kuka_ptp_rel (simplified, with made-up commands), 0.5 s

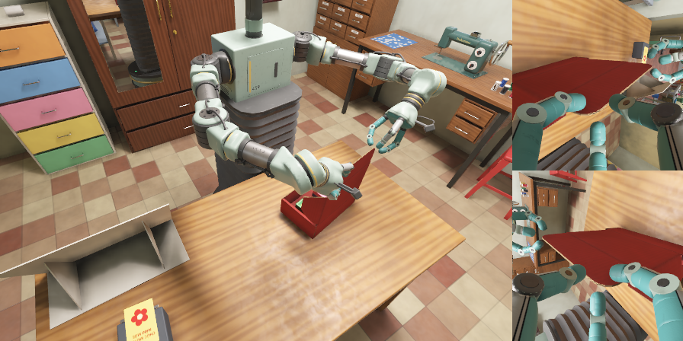R joints 93 28 -88 50 -73 101 -85, 620 -107 319, -13 75 -64, -32 -65 -69, 30, tips 0 -23 147, 20 12 147, -19 12 147. L joints 82 40 -66 82 -88 84 -45, 588 106 320, 8 -76 -64, 49 -53 69, 30, tips 0 23 147, 20 -12 147, -20 -11 147. Torso joints 385. Base. Camera 926 -585 876, -58 39 -71, 55 83 1

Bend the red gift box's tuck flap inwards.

R: PTP_REL {A1 -4.26, A2 -1.21, A3 2.06, A4 6.25, A5 0.23, A6 -9.21, A7 4.02}
L: PTP_REL {A1 -3.41, A2 -4.39, A3 -0.94, A4 0.52, A5 -2.52, A6 -5.92, A7 0.38}
L: GRIP(29.5)
